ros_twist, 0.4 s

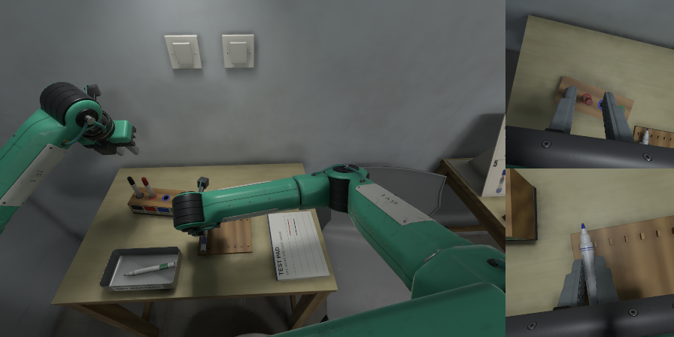R 517 57 794, 39 -6 -92, -15 -99 0, 13. L 659 231 1005, 43 -5 -90, -11 -99 1, 30. Base. Head -11 46. Camera 135 -15 1416, 68 -14 -72, -20 -98 0

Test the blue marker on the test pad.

right_twist: {linear: {x: 0.000, y: -0.002, z: 0.058}, angular: {x: 0.00, y: 0.00, z: 0.00}}
right_gripper: {position: 0.000}
left_twist: {linear: {x: 0.000, y: 0.000, z: 0.000}, angular: {x: 0.00, y: 0.00, z: 0.00}}
left_gripper: {position: 0.030}
cmd_vel: {linear: {x: 0.000, y: 0.000}, angular: {z: 0.000}}
head: {pan: 0.00, tilt: 0.00}
